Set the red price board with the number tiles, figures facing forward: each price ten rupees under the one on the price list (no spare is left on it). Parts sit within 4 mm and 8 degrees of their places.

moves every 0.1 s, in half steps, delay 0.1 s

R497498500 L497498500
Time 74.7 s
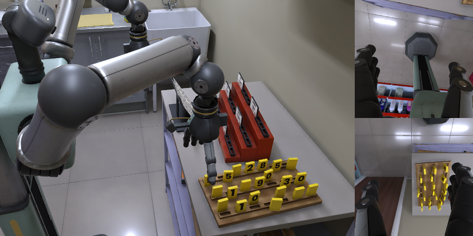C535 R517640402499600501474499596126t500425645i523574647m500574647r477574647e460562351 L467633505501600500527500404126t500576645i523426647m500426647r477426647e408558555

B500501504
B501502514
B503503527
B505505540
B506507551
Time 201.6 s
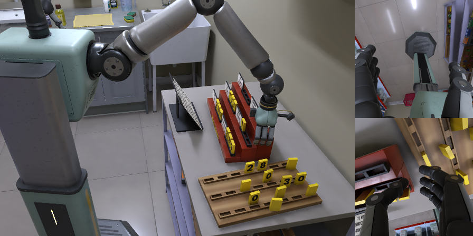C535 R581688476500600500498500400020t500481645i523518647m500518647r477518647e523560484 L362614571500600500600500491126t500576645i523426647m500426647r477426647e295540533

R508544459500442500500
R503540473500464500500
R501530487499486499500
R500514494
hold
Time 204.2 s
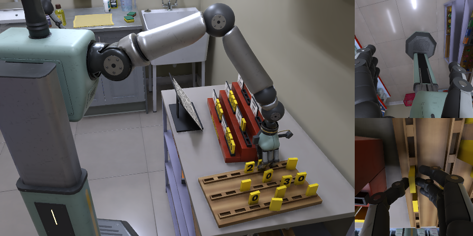C535 R582706470501600500526500404006t500485645i523518647m500509647r477518647e531574484 L362614571500600500600500491126t500576645i523426647m500426647r477426647e295540533

hold
R497494500
R497480500
R497464500500504500500
R496444504500520500500
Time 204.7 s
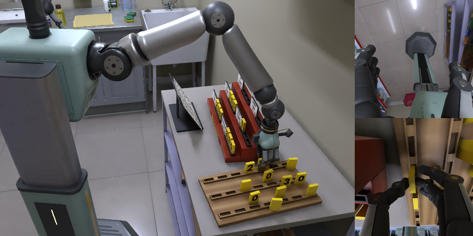C535 R582702470500600500525500403006t500485645i523518647m500508647r477518647e530571484 L362614571500600500600500491126t500576645i523426647m500426647r477426647e295540533

R495426509501540501500
R491416516501556501500
R488418524500566500500
R486420536500570500500
R482426543500570500500
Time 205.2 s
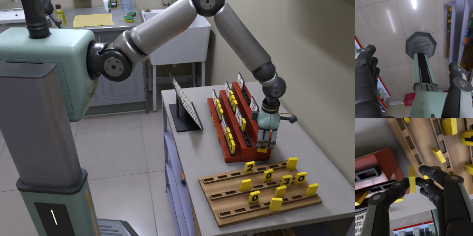C535 R580681476500600500474500404006t500485645i523518647m500508647r477518647e520555483 L362614571500600500600500491126t500576645i523426647m500426647r477426647e295540533

R479430552500570500500
R478442556501568501500
R476466567501570501500
R474494572500568500500e495494506
R476520570500568500500e510510507
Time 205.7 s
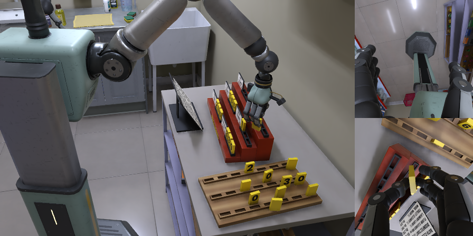C535 R574670494500600500420500440006t500485645i523518647m500508647r477518647e512547482 L362614571500600501600500491126t500576645i523426647m500426647r477426647e295540533

R477542563500570500500e524526501
R482558546501566501500e534538496
R488562527501558501500
R492552512501536499500
R494534503501514499500
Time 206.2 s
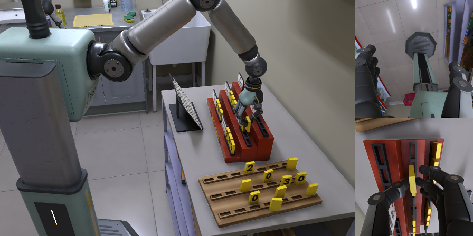C535 R571684505500600500401499490006t500485645i523518647m500508647r477518647e520556481 L362614571500600500600500491126t500576645i523426647m500426647r477426647e295540533

R494516500500504500500
hold
R499498499
hold
hold
hold
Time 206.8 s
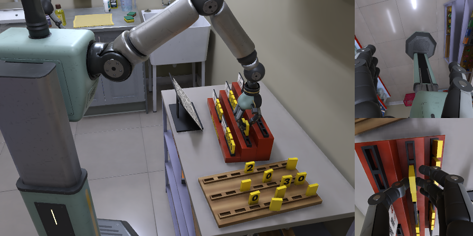C535 R570687505499600500400499492006t500485645i523518647m500508647r477518647e521557481 L362614571500600500600500491126t500576645i523426647m500426647r477426647e295540533

R500498497500500503500
R500500497500500508500
R501502499499500510500
R499502499
R497504497
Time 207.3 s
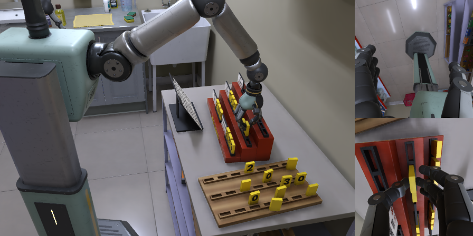C535 R571687505494600499401494492006t500485645i523518647m500508647r477518647e523559482 L362614571500600500600500491126t500576645i523426647m500426647r477426647e295540533

R497506497
R497506497
R499506499
R499506499
R499506499
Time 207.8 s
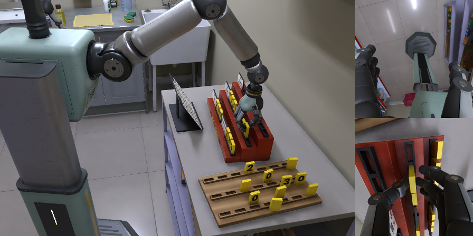C535 R571689505494600499401494492006t500485645i523518647m500508647r477518647e524561482 L362614571500600500600500491126t500576645i523426647m500426647r477426647e295540533

R499506499
R497508497
hold
R497500497
Rt500500501m500499500
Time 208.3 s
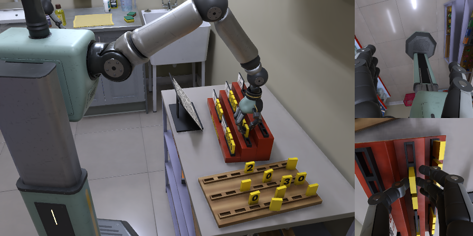C535 R571691505494600499401494492005t500485644i523518647m500508647r477518647e524562482 L362614571500600500600500491126t500576645i523426647m500426647r477426647e295540533

R499498499m500499499
Rt500501501
Rm500497498
Rt500503500m500496498
Rt500504499m500495498
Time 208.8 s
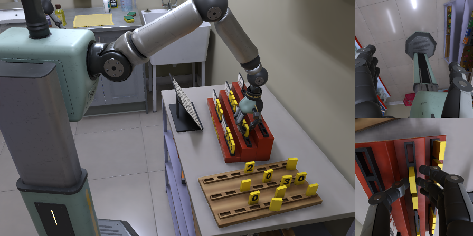C535 R571691505494600499401494492007t500484646i523518647m500509647r477518647e525562482 L362614571500600500600500491126t500576645i523426647m500426647r477426647e295540533

Rt500495500m500509499
Rt500490499m500508499
Rt500486499m500508499
Rt500495500m500506501
Rt500501500m500502501
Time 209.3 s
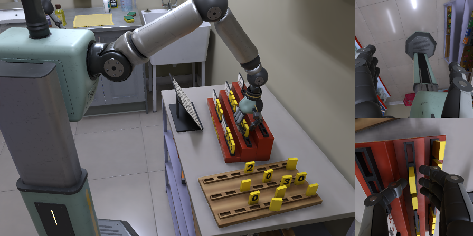C535 R570692505494600499401494492023t500477645i523518647m500518646r477518647e525562482 L362614571500600500600500491126t500576645i523426647m500426647r477426647e295540533

Rt500504501
Rt500506501
Rt500503500
Rt500501500
hold
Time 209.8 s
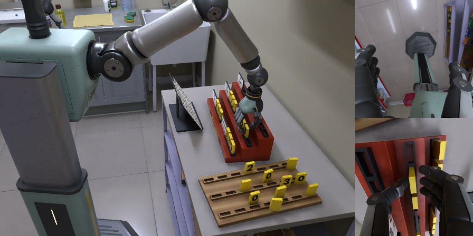C535 R571692505494600499401494492019t500482646i523518647m500518646r477518647e525562482 L362614571500600500600500491126t500576645i523426647m500426647r477426647e295540533

hold
R497480494
R497460489500496500500
R496444466500476500500
R492440441501454499500
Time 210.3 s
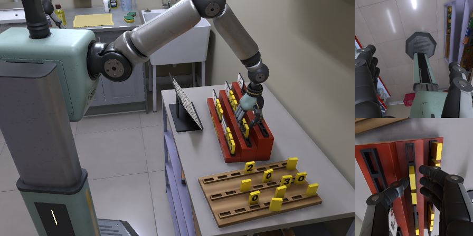C535 R570684502494600499402494484019t500481646i523518647m500518646r477518647e521556481 L362614571500600500600500491126t500576645i523426647m500426647r477426647e295540533

R491454418501440499500
R492474400501432499500
R493492393501430499500
R493502393501430499500
R493510393501428499500
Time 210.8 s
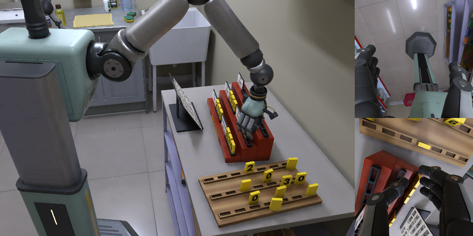C535 R569678476497600498430497429019t500481646i523518647m500518646r477518647e514549479 L362614571500600500600500491126t500576645i523426647m500426647r477426647e295540533

R492518394501428499500
R492524394501428499500
R492530394501426499500
R492536397501428499500
R494538404501430499500
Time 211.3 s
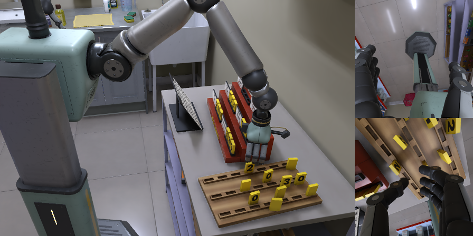C535 R567686448500600499490499400019t500481646i523518647m500518646r477518647e520556475 L362614571500600500600500491126t500576645i523426647m500426647r477426647e295540533

R494542410501432501500
R493542420501440501500
R495536444501462499500
R496528466499482499500
R497514486
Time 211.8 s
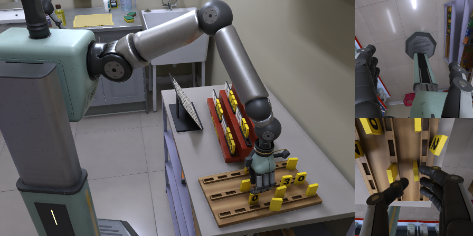C535 R566697429500600500534500406019t500481646i523518647m500518646r477518647e527570470 L362614571500600500600500491126t500576645i523426647m500426647r477426647e295540533

hold
R499498499
hold
R499502499
R499516499501500499500
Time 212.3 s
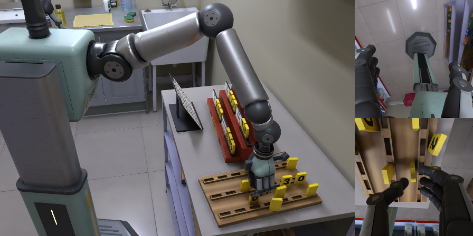C535 R566697429500600499535500406019t500481646i523518647m500518646r477518647e528570470 L362614571500600500600500491126t500576645i523426647m500426647r477426647e295540533

R500532500
R499538501501502499500
R497532500
R497516497500500500500
R497504497
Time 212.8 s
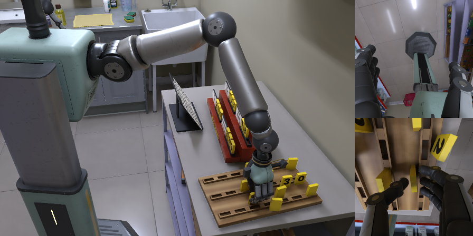C535 R566705429500600500534500406019t500481646i523518647m500518646r477518647e530576468 L362614571500600500600500491126t500576645i523426647m500426647r477426647e295540533

hold
hold
Rt500504500m500491501
hold
Rm500491500
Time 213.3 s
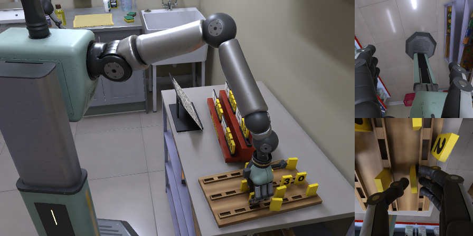C535 R566706429500600500534500406012t500483646i523518647m500513647r477518647e530577468 L362614571500600500600500491126t500576645i523426647m500426647r477426647e295540533

Rt500502499
hold
Rt500502499m500495498
Rt500503498m500493497
Rt500504498m500492496
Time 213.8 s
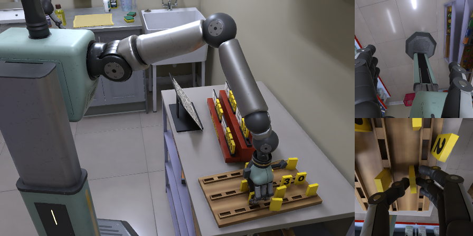C535 R566706429500600500534500406007t500485645i523518647m500509647r477518647e530577468 L362614571500600500600500491126t500576645i523426647m500426647r477426647e295540533

Rm500492496
Rt500505499m500491496
Rt500506499
hold
R499494499
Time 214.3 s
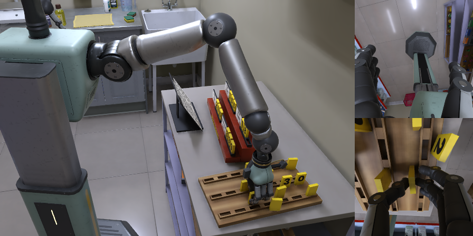C535 R566706429500600500534500406006t500485645i523518647m500508646r477518647e530577468 L362614571500600500600500491126t500576645i523426647m500426647r477426647e295540533

R499480499
R499462501500504500500
R497438509500520500500
R498418517500538500500
R500410533501552499500
